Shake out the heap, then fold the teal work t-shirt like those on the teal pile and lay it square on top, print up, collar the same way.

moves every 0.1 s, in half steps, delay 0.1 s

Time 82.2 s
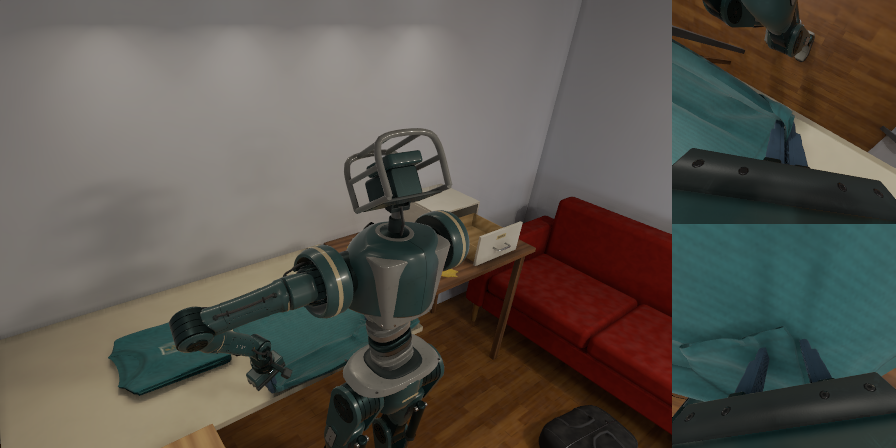C527 R546787606500600500524500597044e609694622 L465784507517597519435526429002e426677452

R500502500
hold
R500504500
R501506502
hold
R500504500
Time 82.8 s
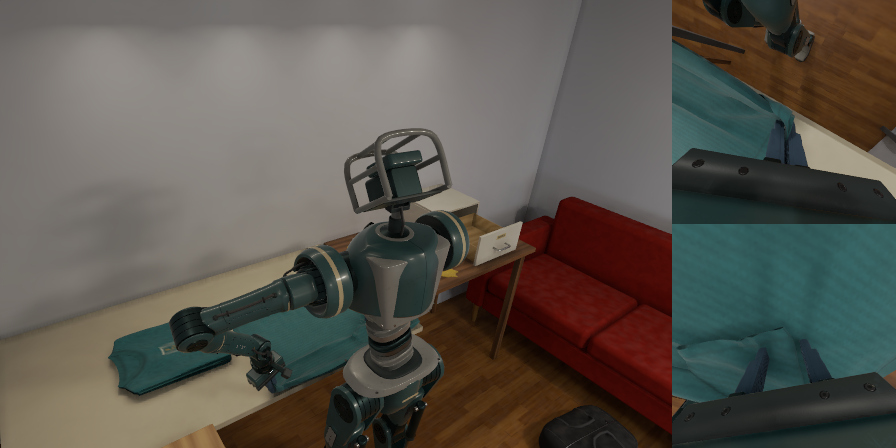C527 R546788606500600500524500597044e608695622 L465784507517597519435526429002e426677452

R500504500
R500506500
R500506500
hold
R499504498
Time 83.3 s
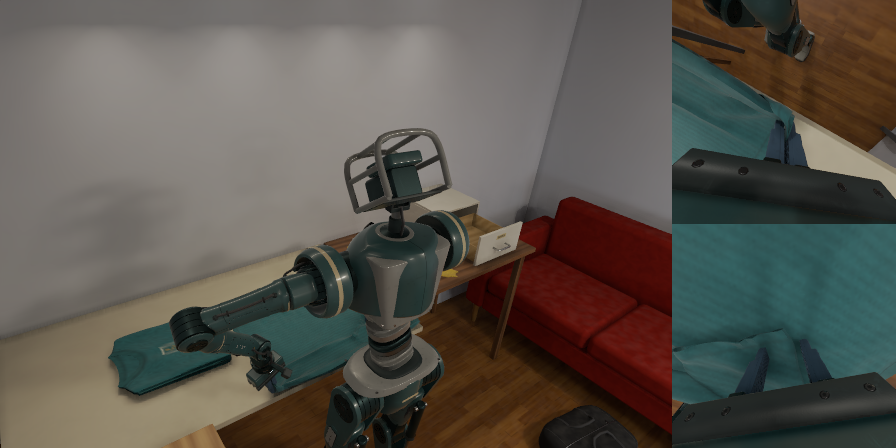C527 R546789607500600500524500597044e608695622 L465784507517597519435526429002e426677452

R499506498
R500506500
R500504500
R500504500
R500500500
hold
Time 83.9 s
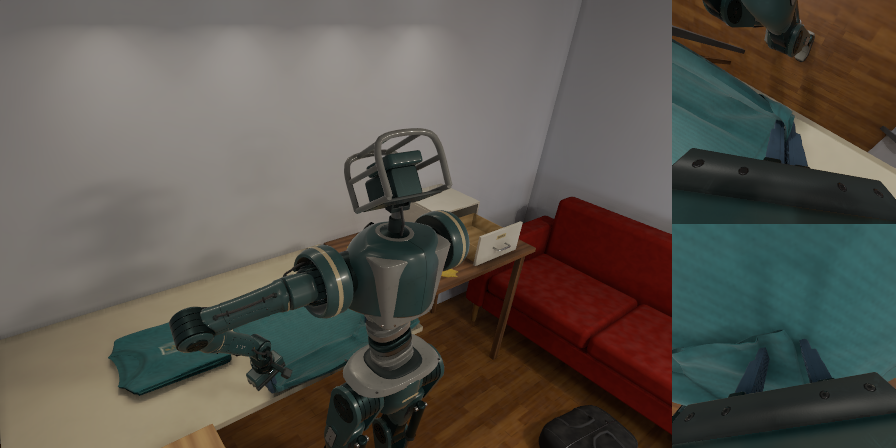C527 R546790606500600500524500597044e608696621 L465784507517597519435526429002e426677453

hold
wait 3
R499500496500500500492
R498500494500500500490
R498502492500500500490
R498502492500500500490
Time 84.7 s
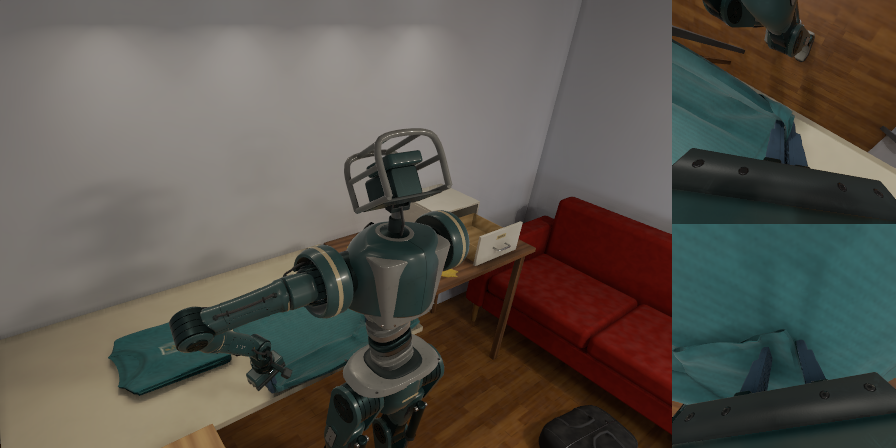C527 R545790605500600500524500597031e608696621 L465784507517597519435526429002e426677452

R498500492
R498500494500500500490
R498500492500500500490
R498500492500500500492
R498502492500500500493
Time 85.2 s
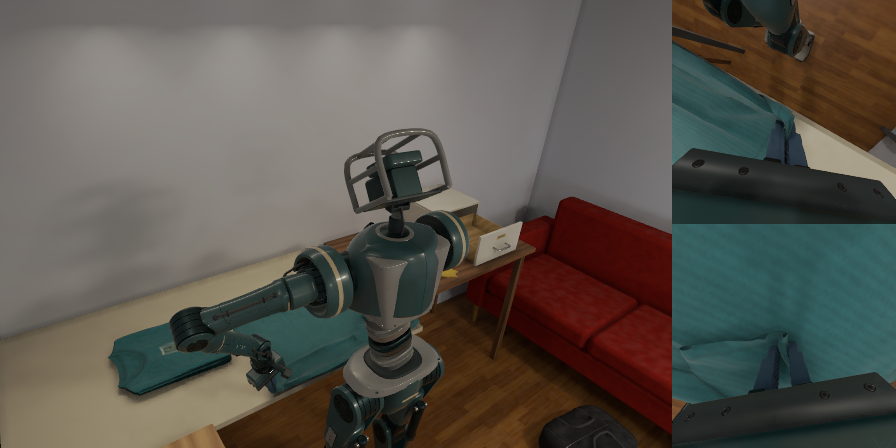C527 R545790603500600500524500597010e607697621 L465784507517597519435526429002e426677452

R498502492
R498502492
R500502492
hold
hold
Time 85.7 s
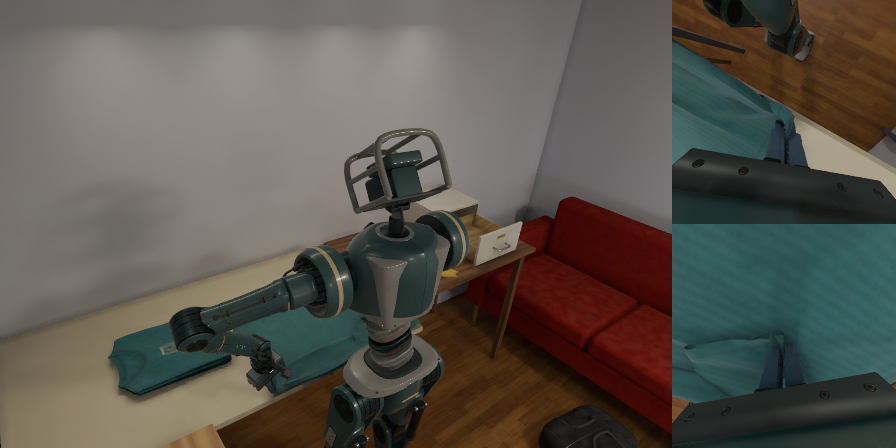C527 R544790601500600500524500597006e607697621 L465784507517597519435526429002e426677453

hold
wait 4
R500488500
R500476500
R498470501500500500495
R500474500
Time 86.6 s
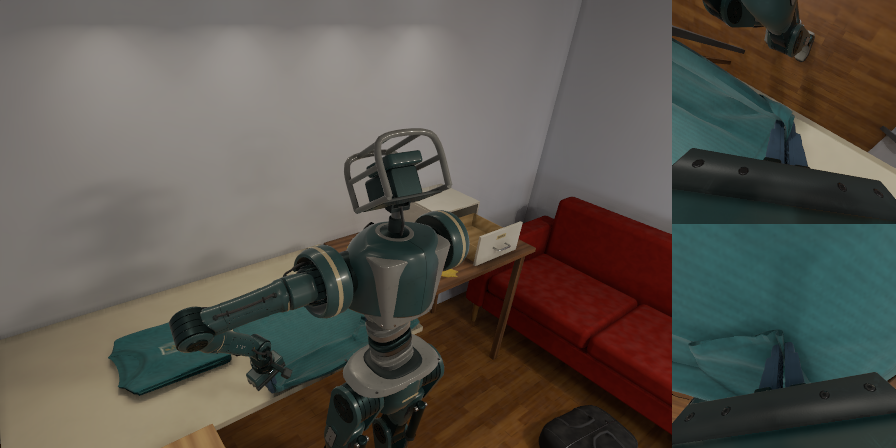C527 R544786601500600500524500597005e608695622 L465784507517597519435526429002e426677452

R500482500
hold
hold
hold
hold
hold
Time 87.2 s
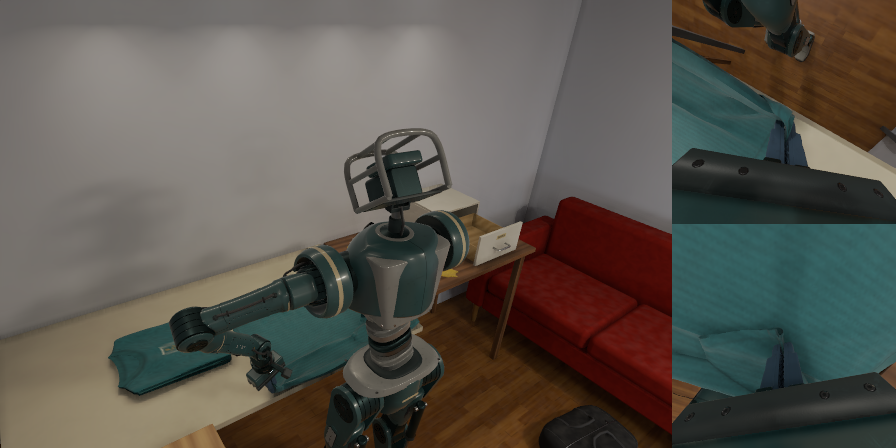C527 R544783601500600500524500597004e608694622 L465784507517597519435526429002e426677452

R498486501 L494492508499500498500
R498470501 L490484515501500498500
R499462502 L488480518501500498500
R500464500 L488480518501500496500
R498464501 L488482518501500496500
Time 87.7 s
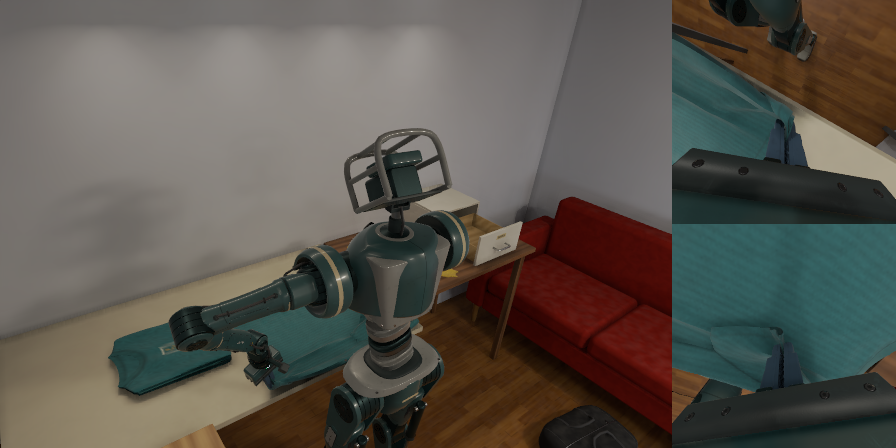C527 R544777602500600500524500597004e610692622 L463780511519596520435528429002e427675452

R497464503 L484482519501500496500
R493470512 L482484526501500496500
R489474520 L478488533503500495500
R485476523 L475492538502502493500
R483480523 L475492538502502493500
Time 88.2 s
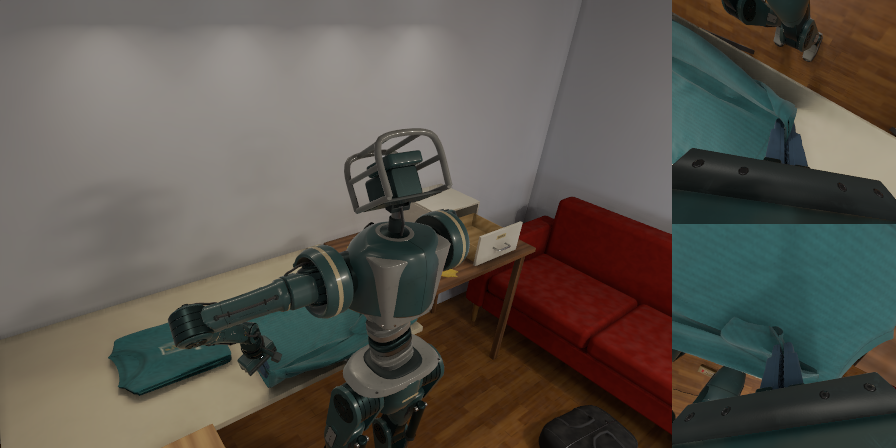C527 R542769605500600500524500597004e610688624 L457776518524595521437532429002e426675453

R485498523e489494505 L480500532500500494500
R489518520e486500504 L482508526501500496500
R489528520501500502500 L485514523501500496500
R488530518 L485514523501500496500
R486528518 L487512522499500496500
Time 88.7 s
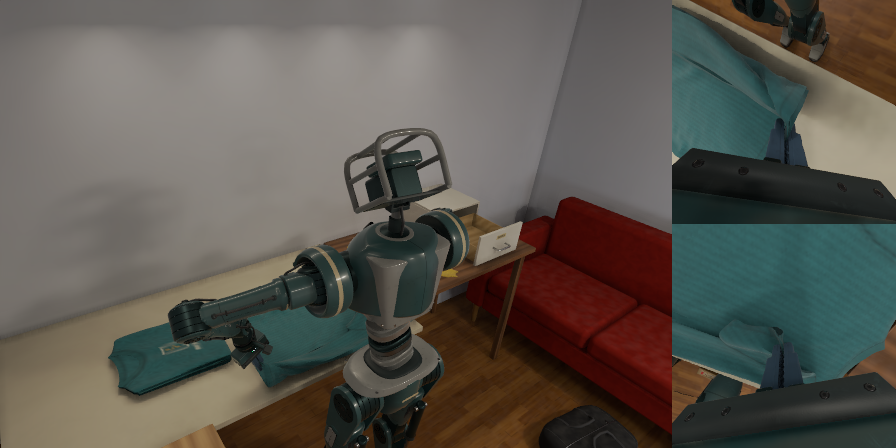C527 R538772610500600500524500597004e607689624 L453778525528593522438535430002e424677459

R488530518 L487512520499500496500
R492532515 L488516518501500496500
R494534510 L490522515503500495500
R496536507 L491524513
R496536507 L493524512501500498500
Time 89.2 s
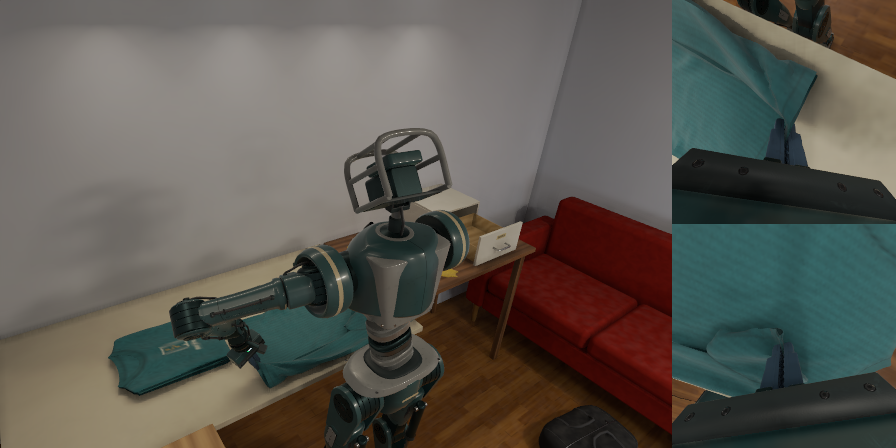C527 R536781614500600500524500597004e603693624 L450783530532592522439538430002e422680465

R496536509 L493522512503500497500
R496532507 L493522512
R497520505 L496514507
hold
hold
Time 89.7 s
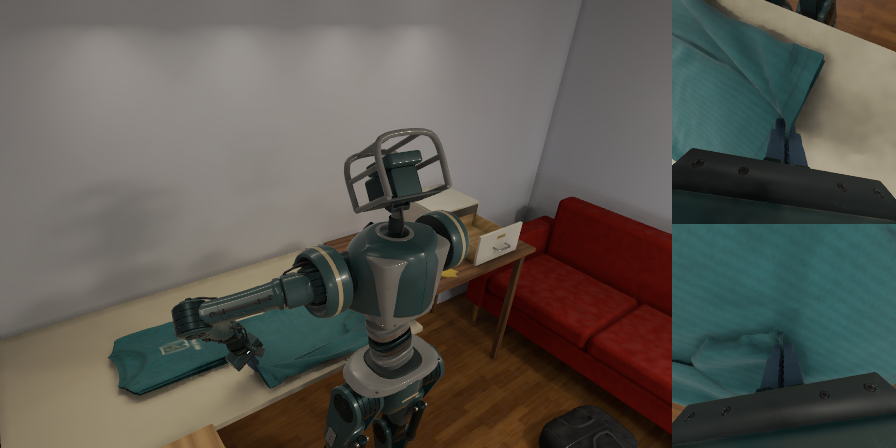C527 R535788615500600500524500597004e601696623 L449788532533591524439540431002e422683468

hold
hold
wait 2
R500500500500502500524 L500500500499500498522
hold
L498500501
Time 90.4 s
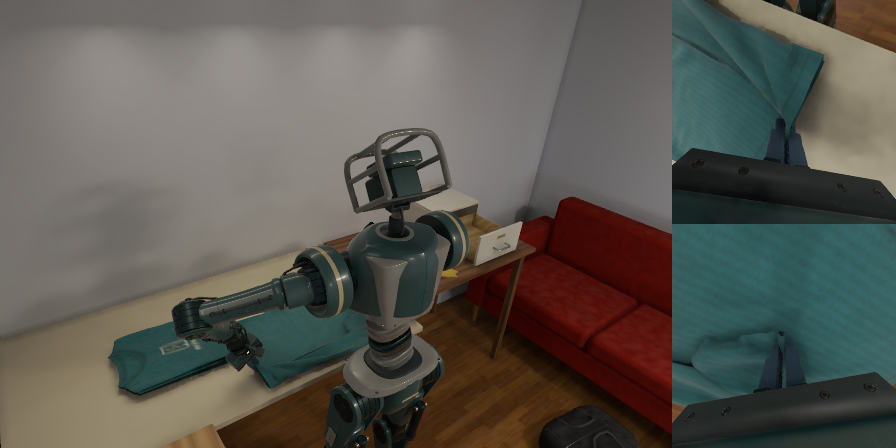C527 R535788615500600500525500597016e601696623 L449788532534591523440540431012e422683468

R500500500499500498500 L499500502
L499500502
R500494500500500500506 L497496503500500500509
R500476500 L489480505
R499458502 L482462509
